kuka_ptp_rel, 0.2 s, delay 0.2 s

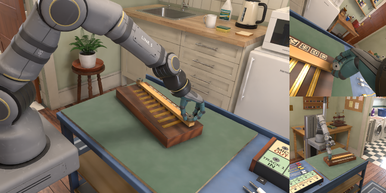R joints 46 29 25 104 -50 19 49, 518 -218 90, -2 1 -100, 83 -55 -2, 17, tips 9 24 103, 21 54 106, 5 54 104. Torso joints 568. Base. Camera -71 -576 540, 63 60 -49, 71 -70 5

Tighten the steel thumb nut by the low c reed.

PTP_REL {A1 -4.29, A2 6.74, A3 -1.22, A4 -10.93, A5 5.29, A6 17.49, A7 14.17}
GRIP(2.1)
